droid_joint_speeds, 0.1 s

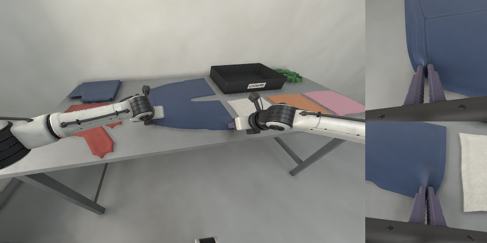R joints 86 68 -100 118 47 -53 61, 552 -293 21, 65 6 -76, 8 -100 -1, 5. L joints 80 26 -90 91 42 -74 78, 639 100 21, 65 4 -76, 7 -100 1, 9. Torso joints 270. Base. Head -6 43. Camera 153 -8 445, 73 -7 -68, -10 -100 0

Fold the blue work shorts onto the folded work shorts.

[0.06, 0.02, 0.05, 0.05, 0.10, -0.08, -0.04, 0.95, 0.09, -0.09, 0.07, -0.10, 0.20, -0.13, -0.12, 0.96, 0.000, 0.000, 0.000, 0.00, 0.00, 0.00]
